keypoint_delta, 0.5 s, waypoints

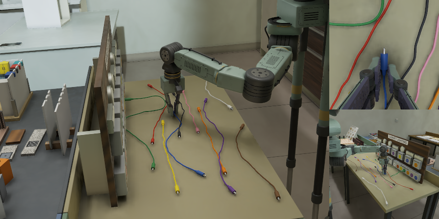R -13 699 1557, -4 99 11, 95 1 30, 11. Base. Camera 723, -3 41 91, 100 7 0

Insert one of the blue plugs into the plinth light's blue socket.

R463423538506500487475500497 B500500500
